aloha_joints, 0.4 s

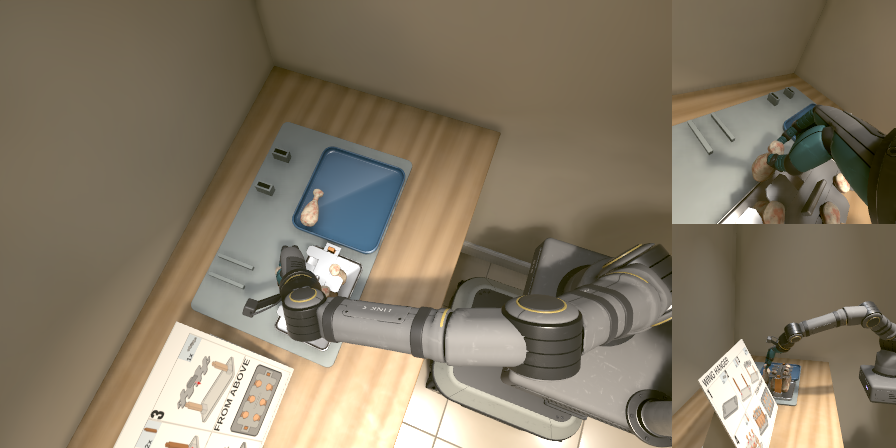R joints -51 55 -42 68 -9 52 112, 625 158 117, 35 11 -93, 31 -95 0, 8, tips 12 24 104, 13 53 105, 5 37 56. Torso joints 576. Base. Camera 381 303 964, 20 -30 -93, -93 -37 -8
[-0.889, 0.953, -0.730, 1.187, -0.156, 0.911, 1.953, 0.10, 0.012, 0.024, 0.104, 0.013, 0.053, 0.105, 0.005, 0.037, 0.056, 0.576, 0.000, 0.000, 0.000]

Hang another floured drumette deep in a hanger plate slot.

[-0.991, 0.873, -0.768, 1.360, -0.187, 0.856, 1.999, 0.00, 0.013, 0.029, 0.103, 0.014, 0.047, 0.104, 0.005, 0.037, 0.057, 0.576, 0.000, 0.000, 0.000]
